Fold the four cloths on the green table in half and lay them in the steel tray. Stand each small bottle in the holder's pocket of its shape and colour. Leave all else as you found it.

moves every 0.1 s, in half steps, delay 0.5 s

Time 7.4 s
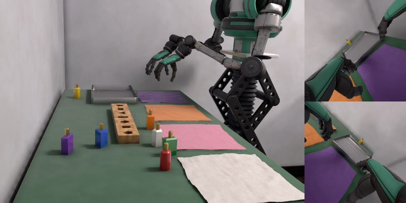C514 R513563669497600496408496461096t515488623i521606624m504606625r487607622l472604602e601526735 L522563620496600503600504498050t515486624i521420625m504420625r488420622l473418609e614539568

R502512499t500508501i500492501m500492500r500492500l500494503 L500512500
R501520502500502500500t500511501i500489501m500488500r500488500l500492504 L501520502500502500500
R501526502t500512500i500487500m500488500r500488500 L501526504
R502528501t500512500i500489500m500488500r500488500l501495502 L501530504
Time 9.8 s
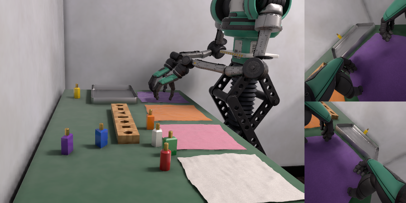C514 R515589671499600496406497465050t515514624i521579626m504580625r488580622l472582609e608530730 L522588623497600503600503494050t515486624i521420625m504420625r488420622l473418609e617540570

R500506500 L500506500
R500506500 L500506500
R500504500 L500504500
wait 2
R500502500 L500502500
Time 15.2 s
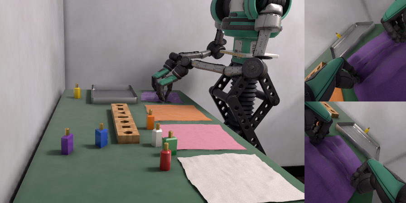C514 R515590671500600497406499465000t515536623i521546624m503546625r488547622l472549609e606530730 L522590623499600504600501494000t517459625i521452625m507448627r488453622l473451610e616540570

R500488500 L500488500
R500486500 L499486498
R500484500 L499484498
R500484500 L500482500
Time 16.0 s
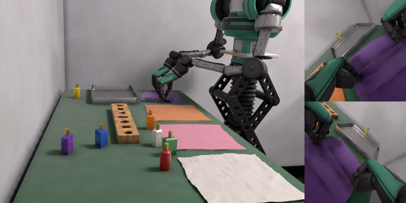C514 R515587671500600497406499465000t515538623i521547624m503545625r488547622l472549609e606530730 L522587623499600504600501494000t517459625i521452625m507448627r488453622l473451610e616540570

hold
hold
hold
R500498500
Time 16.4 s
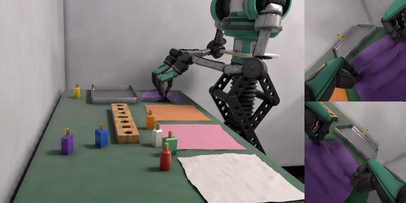C514 R515584671501600497406499465000t515538623i521547624m503545625r488547622l472549609e606529731 L522584623499600504600501494000t517459625i521452625m507448627r488453622l473451610e616539570

R500492500 L500494500
R500486500499502502500 L500486500
R500480500 L500478500499500502500
R502474499499500502500 L500472500499500504500e498498492
R500470500501500504500 L502472499499500504500e497498490
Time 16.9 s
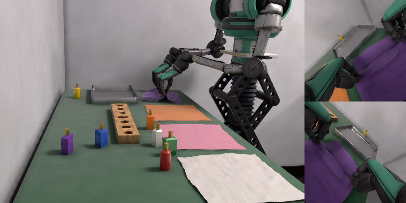C514 R515583671501600497406499465000t515538623i521547624m503545625r488547622l472549609e606529731 L522583623499600504600501494000t517459625i521452625m507448627r488453622l473451610e616539570

R500472500501500504500 L500470500
R500472500499500502500 L500470500501500502500
R502470499499500502500 L500470500499500504500
R500470500499500504500 L502472501
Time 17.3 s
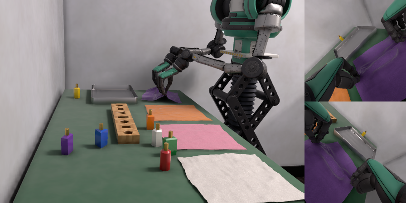C514 R515580671500600496406498466000t515538623i521547624m503545625r488547622l472549609e606529732 L522580623499600503600502494000t517459625i521452625m507448627r488453622l473451610e616539570

R500470500 L502472501499500502500
R502472501499500502500 L500470500501500502500
R502470499499500504500 L500470500501500504500
R500472500 L500470500499500504500
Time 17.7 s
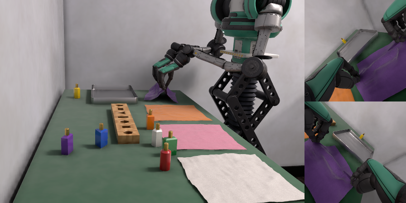C514 R515574671497600496406496465000t515538623i521547624m503545625r488547622l472549609e607528733 L522574623496600503600504494000t517459625i521452625m507448627r488453622l473451610e615539568

R500470500501500502500 L502472499
R500470500499500502500 L500470500499500502500
R500470500499500504500 L500470500499500504500
R500472500499500504500 L500470500
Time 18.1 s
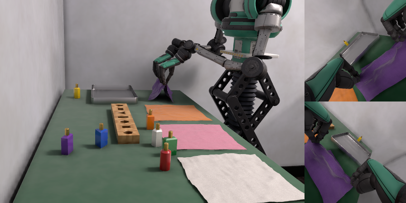C514 R515567671495600496406493465000t515538623i521547624m503545625r488547622l472549609e607527735 L522568623494600502600506494000t517459625i521452625m507448627r488453622l473451610e615539568

R502472499 L502472499501500502500
R502472499499500502500 L500470500501500504500
R500470500499500504500 L500470500499500504500
R501470502 L500470500
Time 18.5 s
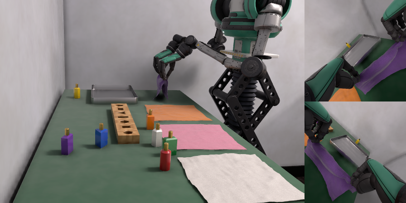C514 R515561671492600495407491465000t515538623i521547624m503545625r488547622l472549609e607526736 L522561623491600502599509494000t517459625i521452625m507448627r488453622l473451610e614539568

R500472500501500504500 L500472500499500502500
R500476500 L500478500
R500482500499500502500 L500484500501500502500
L500490500501500502500
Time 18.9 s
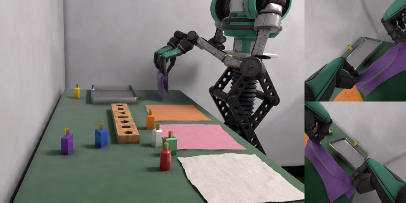C514 R515555671490599495407488465000t515538623i521547624m503545625r488547622l472549609e606525737 L522555623488599502599512493000t517459625i521452625m507448627r488453622l473451610e613539568

hold
hold
hold
hold
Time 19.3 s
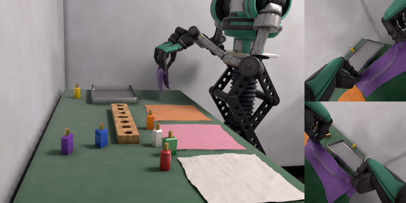C514 R515549671487599495407486465000t515538623i521547624m503545625r488547622l472549609e606525737 L522549623487599501599514493000t517459625i521452625m507448627r488453622l473451610e611538569

hold
hold
hold
R491502496 L491502498
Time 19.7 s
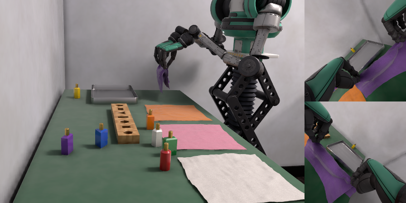C514 R515548671487599494407485465000t515538623i521547624m503545625r488547622l472549609e606525738 L522548623486599502599514493000t517459625i521452625m507448627r488453622l473451610e611538569

R480504495499500502500 L482504495499498502500
R465508493500498506500 L469508492500498506500
R456510492500498508500 L460510493498498509500e483494492
R454510490498498507500 L456510492498498509500e475490484
R454510490498498507500 L455510490500498506500e475488484
R451512489498498509500 L457512489500498506500e475488484
R453512489498498509500 L458512491498498509500e478490490
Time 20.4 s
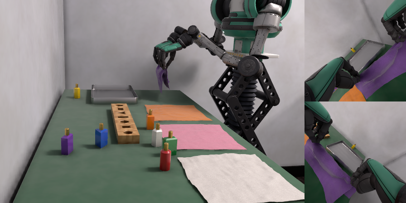C514 R513549671486599494407485465000t515538623i521547624m503545625r488547622l472549609e604525737 L520549622485599501599515494000t517459625i521452625m507448627r488453622l473451610e610538569

R454512490498498509500 L458512491498498509500
R456510492498498509500 L458510491500498508500
R463508494 L465506493500498506500
R474504495499500504500 L476504496499500504500
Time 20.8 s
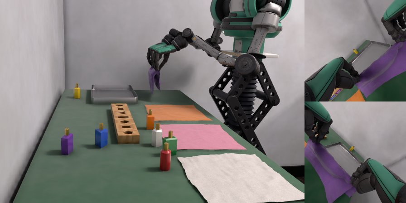C514 R503551669481598493409480464000t515538623i521547624m503545625r488547622l472549609e598527734 L511551620480598500598520495000t517459625i521452625m507448627r488453622l473451610e606536567

R487502498t505534482 L489502497
hold
hold
hold
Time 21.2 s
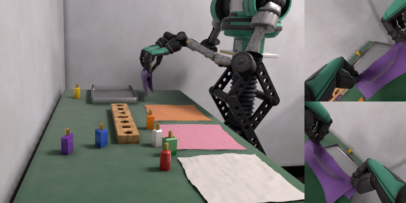C514 R492554667475597492411474462000t515538623i521547624m503545625r488547622l472549609e593529730 L501554618474597499597526497000t517459625i521452625m507448627r488453622l473451610e601535566

L500500500
hold
R500498500 L500498500
Re495508504 Le496510499
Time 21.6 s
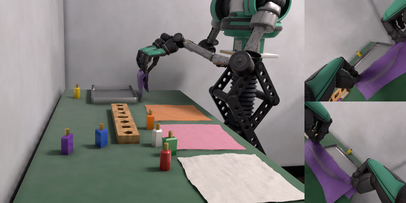C514 R489554666474596492412473462000t515538623i521547624m503545625r488547622l472549609e591529728 L498554618473596499596527497000t517459625i521452625m507448627r488453622l473451610e600534567

Re491518507 Le491520498
R500500500e490526507 L500500500e489530499
Re489528505 Le488532501
Re487532504 L500496500e486534502
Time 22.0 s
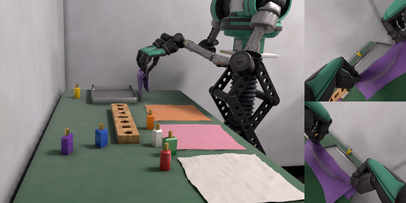C514 R489554666474596492412473462000t515538623i521547624m503545625r488547622l472549609e591529728 L498554618473596499596527497000t517459625i521452625m507448627r488453622l473451610e600534566

R500496500e485534504 Le484536501
Re483536505 Le482538501
Re483536505 Le480538502
R500498500500498500500e483534505 Le480536504
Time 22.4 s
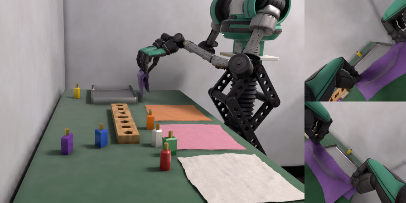C514 R489555666474596492411473462000t515538623i521547624m503545625r488547622l472549609e590532729 L498554618472596498596527497000t517459625i521452625m507448627r488453622l473451610e599538566

Re483532505 Le480534504
R500498500e484528502 L500498500e482530503
R500500500e488522501 L500500500500498500500e486524502
R500500500e492516500 L500500500e490516503
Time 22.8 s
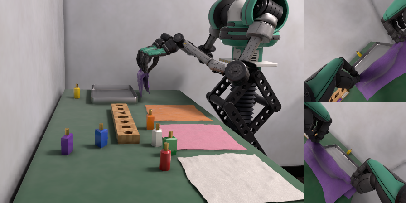C514 R489554666474596492412472462000t515538623i521547624m503545625r488547622l472549609e586539730 L498554618472596499596527497000t517459625i521452625m507448627r488453622l473451610e596546567

Re496510501 Le494510502
hold
hold
hold
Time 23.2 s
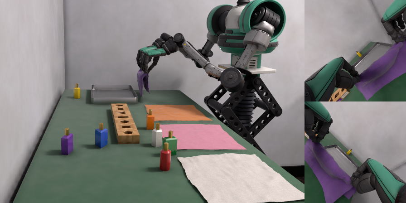C514 R489554666474596492412473462000t515538623i521547624m503545625r488547622l472549609e583546731 L498554618473596499596527496000t517459625i521452625m507448627r488453622l473451610e592553567

hold
hold
hold
hold
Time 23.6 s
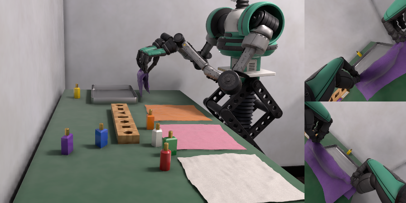C514 R489554666474596492412472462000t515538623i521547624m503545625r488547622l472549609e581549731 L498554618472596498596528497000t517459625i521452625m507448627r488453622l473451610e590556568

R496504499 L496504499e496496493
R489508497 L489508497e491492484
R482512497499500502500 L482512495501500502500e488488479
R478514496 L478514496e489490484
R476516495 L476514496499500502500
R476514495501502502500 L476514496
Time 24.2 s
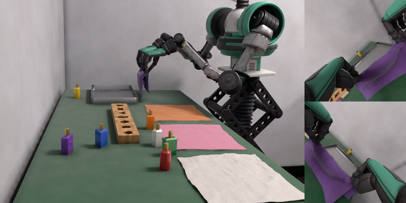C514 R489554666474596492412472462000t515538623i521547624m503545625r488547622l472549609e581549731 L498554618472596498596528497000t517459625i521452625m507448627r488453622l473451610e590555568

R476514496 L476516495
R476516496499500502500 L476516495501500502500e491492490
R476516495 L476514496e488490487
R476514495499500502500 L476516495499500502500e487488485
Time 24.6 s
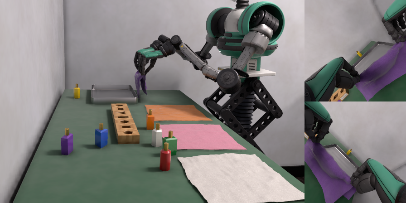C514 R484557665473596491412472462000t515538623i521547624m503545625r488547622l472549609e580549730 L494557617472596498596528497000t517459625i521452625m507448627r488453622l473451610e588553564

R476514495 L476516495e489490491
R476514495501500502500 L476514495501500502500
R476514496499500504500 L476514496501500502500
R476514496 L476512496
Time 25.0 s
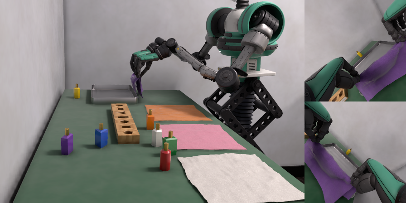C514 R479560664472596491412470462000t515538623i521547624m503545625r488547622l472549609e578550727 L488560616470596498596529497000t517459625i521452625m507448627r488453622l473451610e586552564

R476514495 L476512496499500504500
R474514495501500502500 L476512495
R476514495 L476514495
R476512495499500504500 L476514495501502502500
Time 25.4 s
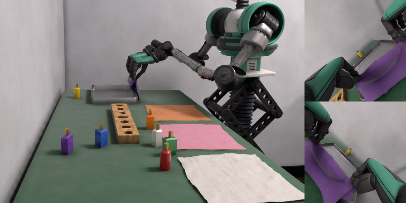C514 R474564663471595491413470462000t515538623i521547624m503545625r488547622l472549609e575550724 L483564615469595498595531497000t517459625i521452625m507448627r488453622l473451610e583550562

R476512496 L476514495
R474512497 L476512495499500502500
R474512495499500502500 L474512497
R476514495 L476514496499500502500
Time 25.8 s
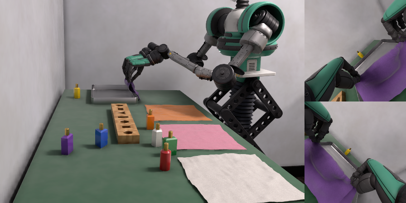C514 R468567662469595491413468462000t515538623i521547624m503545625r488547622l472549609e573551722 L477567614468595497595532497000t517459625i521452625m507448627r488453622l473451610e582549563

R476514495499500502500 L476514495
R476514495 L476514495501500504500
R476514496501500504500 L476514496
R476514496 L476514496
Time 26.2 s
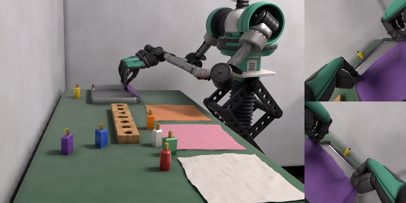C514 R462570661468594490414467462000t515538623i521547624m503545625r488547622l472549609e570551719 L472570613466594497594534496000t517459625i521452625m507448627r488453622l473451610e580548565

R476516496499502502500 L476514495499500502500
R476514495 L477514494
R477514494499500502500 L478514496499500502500
R476514496 L476514496
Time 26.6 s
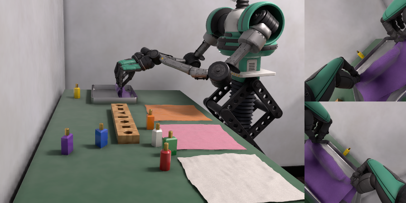C514 R457573660466594490414465462000t515538623i521547624m503545625r488547622l472549609e567550716 L466573612465593497594535496000t517459625i521452625m507448627r488453622l473451610e578547566

R476516496 L476516496501500502500
R476514495 L476514496
R476514495501500502500 L476514495
R476514496 L476514495
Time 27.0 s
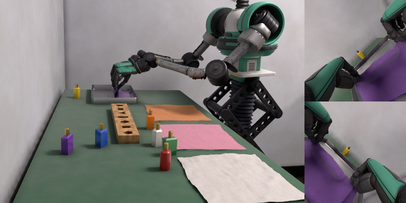C514 R452576659465593490415464463000t515538623i521547624m503545625r488547622l472549609e564550713 L461576611464593497593536496000t517459625i521452625m507448627r488453622l473451610e575546569

R476514496 L476514496
R476514495 L477514494
R476516495 L478514496
R478514496 L478514496
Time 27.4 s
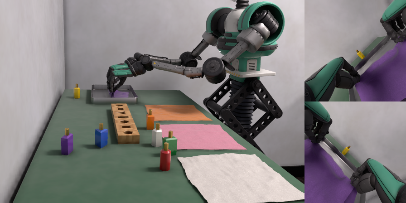C514 R446580658465593490415463463000t515538623i521547624m503545625r488547622l472549609e560549709 L455579610463593497593537496000t517459625i521452625m507448627r488453622l473451610e572543571

R482510497 L480512497e481478512
R487508498 L487508498e485480504
L493502498
R498500501
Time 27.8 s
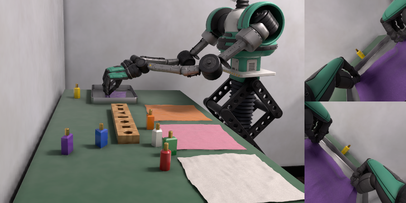C514 R441583657464593490415463462000t515538623i521547624m503545625r488547622l472549609e557547706 L450583609463593497593537497000t517459625i521452625m507448627r488453622l473451610e569540575

hold
hold
R499500502 L499500502
R497500505 L497500505
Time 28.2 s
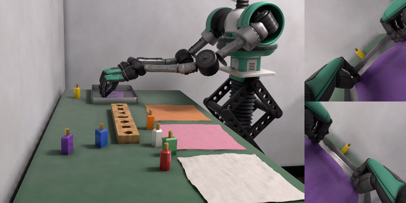C514 R437585656464593490415463462000t515538623i521547624m503545625r488547622l472549609e553545703 L446585608463593497593537497000t517459625i521452625m507448627r488453622l473451610e565536577

R496498507 L496498509e490488503
R495498512 L495498512e488484503
R493498512 L493498510e488484508
R493498512 L493498512e489486512
R493498512 L493500512e491486513
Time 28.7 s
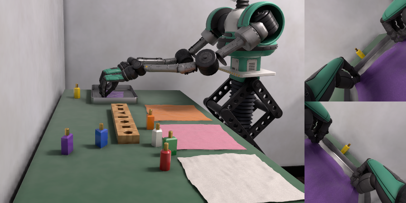C514 R437585656464593490415463462000t515538623i521547624m503545625r488547622l472549609e553544702 L446585608463593497593537497000t517459625i521452625m507448627r488453622l473451610e565535578

R493500512 L493498512e491484513
R495500510 L496498509e493486510
R496498507 L495498505e493488506
L499500504e497494503
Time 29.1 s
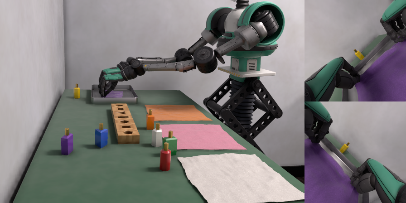C514 R436585659464593490415463462000t515538623i521547624m503545625r488547622l472549609e552543703 L445585610462593497593537497000t517459625i521452625m507448627r488453622l473451610e563533579

hold
hold
hold
Rt505533483m502491494 Lt504462479i497521489m498513493
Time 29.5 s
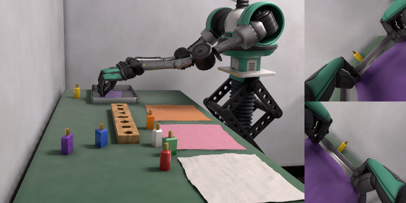C514 R434585661464593490415463463000t515538623i521547624m503545625r488547622l472549609e551542704 L443585613462593497593537497000t517459625i521452625m507448627r488453622l473451610e561529582

Rt503525489i499489494m501498497r499504500l499505501 Lt502473487i498513494m497508495r500496500l499496500
Rt501506498i500507501m500510500r499513500l499512501 Lt499495496i500495500m497497497r499486501l498488501
Rt500491501i501516501m500516500r500516500l501513501 Lt497512500i499485501m496489499r500484500l499483500
Rt501488502i503517501r501510500l501511500 Lt498515501i498485501m498487500r501490500l500488500
Rt501487502i502513500m501512501r501508500l500507500 Lt499515501i499489500r501493499
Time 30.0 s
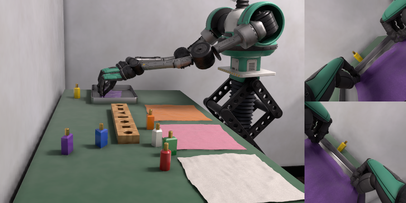C514 R434585662464593490415463462000t515538623i521547624m503545625r488547622l472549609e551542704 L443585613463593497593537497000t517459625i521452625m507448627r488453622l473451610e560529582

Rt500494501i500505500m500506501l500506499 Lt500506500i499495499l501496499
Rt500499500m500503500 Lm500499500
Li499499500
Ri500499500 Lt500499500
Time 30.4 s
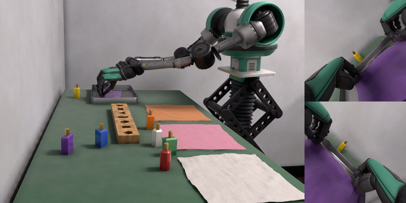C514 R434585662464593490415463463000t515539622i520555625m503555625r487558622l471559610e551542704 L443585613463593497593537497000t516459623i523446625m505444624r487441622l471440610e560529582

hold
hold
hold
hold
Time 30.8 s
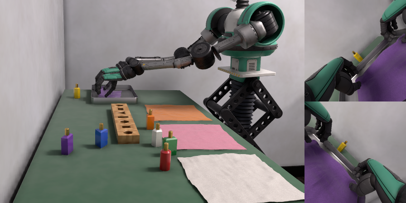C514 R434585662464593490415463463024t515527625i521566625m504566626r488566622l472567609e551542704 L443585613463593497593537497023t515472624i521435625m504434626r488435621l472433609e560529582

R500498500 L500498500
R502492499 L501492498
R506484498499500498500 L503482497499500498500
R512476497501500496500 L509476495501500496500e499496469
R513472496503500495500 L513472494501502496500e499496461
R518472499502502493500 L515474494500502494500
R523478502502504491500 L517478493502504491500
R528484502501506489500 L519482493501506489500
